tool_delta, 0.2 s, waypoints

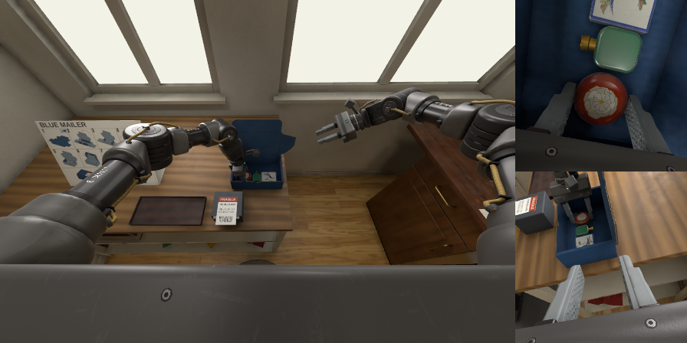R 255 500 510, -82 57 1, 1 0 100, 41. L -58 698 449, 21 98 0, -1 0 -100, 55. Base. Head 0 56. Camera 1520, 0 83 56, 100 0 0

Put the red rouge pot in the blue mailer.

R499502501500499500500 L499500506500500500512 B500500499 E497500
